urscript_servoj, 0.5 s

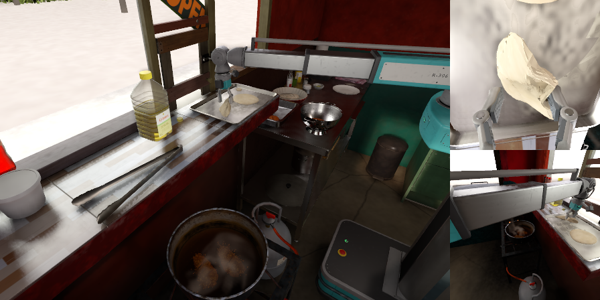R joints -20 209 209 3 -96 -71, 873 301 1160, -12 0 -99, -99 -1 12, 46. Torso joints 854. Camera 271 1164 1628, 47 -67 -57, -82 -57 0
servoj([-0.3412, 0.209, 0.209, 0.0449, -1.6831, -1.2340])
rq_move(86)
set_torso([0.854])

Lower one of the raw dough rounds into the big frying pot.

servoj([-0.3355, 0.217, 0.217, 0.0949, -1.8340, -1.2292])
rq_move(167)
